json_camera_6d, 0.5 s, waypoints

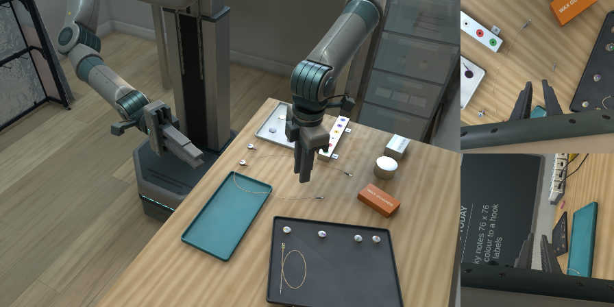R -74 12 844, 66 50 -56, 1 74 67, 16. L 175 47 943, 5 74 67, 26 64 -72, 23. Camera 721, 0 -74 -67
{"right": {"position": [-0.074, 0.012, 0.844], "rotation": [-0.749, 0.452, -0.485, 0.009, 0.738, 0.674], "gripper": 0.016}, "left": {"position": [0.175, 0.047, 0.943], "rotation": [0.963, -0.212, 0.165, 0.264, 0.639, -0.722], "gripper": 0.023}}

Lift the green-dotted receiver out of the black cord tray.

{"right": {"position": [-0.074, 0.012, 0.844], "rotation": [-0.749, 0.452, -0.485, 0.009, 0.739, 0.674], "gripper": 0.016}, "left": {"position": [0.257, 0.123, 0.854], "rotation": [0.610, -0.525, 0.594, 0.792, 0.376, -0.480], "gripper": 0.023}}
